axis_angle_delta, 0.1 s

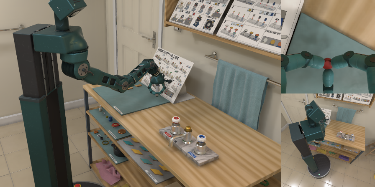R 376 544 53, 0 0 -100, -73 -68 0, 14, tips 0 -16 136, 13 7 137, -14 8 137. Base. Camera 695 -1209 899, -22 88 -42, 97 24 1

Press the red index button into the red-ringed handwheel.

position: 0.8 -1.5 4.8; rotation: -0.02 0.02 -1.00 1.6; gripper: 0.0; thumb: 0.0 1.2 -0.9; index: -1.7 -1.0 -1.6; middle: 1.7 -1.0 -1.5
base: 0.0 0.0 0.0
